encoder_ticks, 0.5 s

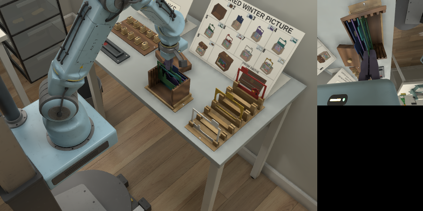R joints 30 27 27 120 -31 43 -91, 476 -65 157, 0 0 -100, -100 0 0, 1. Torso joints 510. Camera -168 -731 1040, 42 48 -77, 74 -67 -1
2389,2357,2352,3417,1691,2536,1017,1,510

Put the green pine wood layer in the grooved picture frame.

2364,2399,2323,3432,1671,2472,1067,16,510
